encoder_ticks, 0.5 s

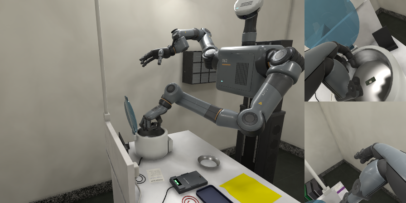R joints 61 138 -40 143 -108 43 -46, 475 -275 438, 71 40 -58, 55 -83 9, 96, tips 17 -13 122, 29 106 124, 6 107 125, -18 107 121. L joints 38 12 -56 95 1 -88 68, 568 -62 118, 6 0 -100, -100 -3 -6, 10, tips 17 -28 107, 26 -65 108, 6 -44 75, -13 -40 66. Torso joints 691. Camera 879 698 484, -38 -89 -25, -92 39 -2
2742,3613,1591,3681,816,2539,1529,96,17,-13,122,29,106,124,6,107,125,-18,107,121,2483,2185,1416,3128,2063,1052,2817,10,17,-28,107,26,-65,108,6,-44,75,-13,-40,66,691

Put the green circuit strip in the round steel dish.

2742,3613,1591,3681,816,2539,1529,96,17,-13,122,29,106,124,6,107,125,-18,107,121,2452,2189,1371,3067,2032,1135,2859,10,17,-28,107,25,-65,108,6,-43,75,-13,-40,66,691
